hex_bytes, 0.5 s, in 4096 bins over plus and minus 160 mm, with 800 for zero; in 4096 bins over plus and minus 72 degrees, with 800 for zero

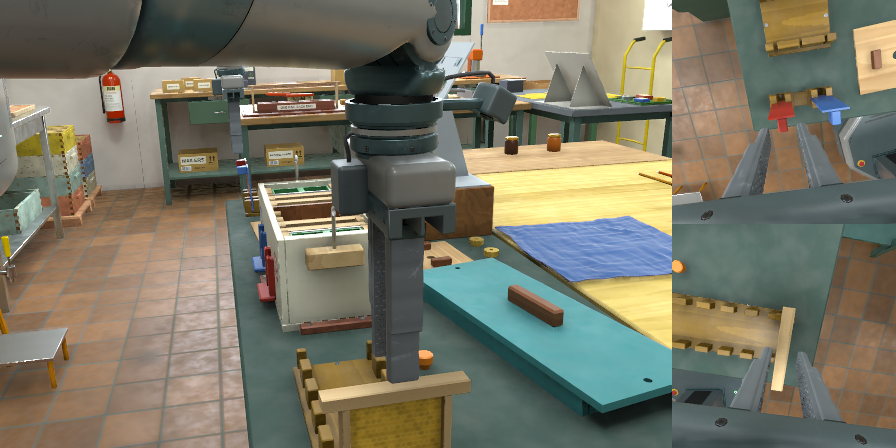R 40 248 458, 0 100 0, 21 0 -98, 32. L -240 248 1473, 0 100 0, 19 0 -98, 36. Base. Camera 393, -1 29 96, 100 3 0

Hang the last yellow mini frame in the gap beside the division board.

80A7ED945800800800BF6800800800800800800B8A800800800
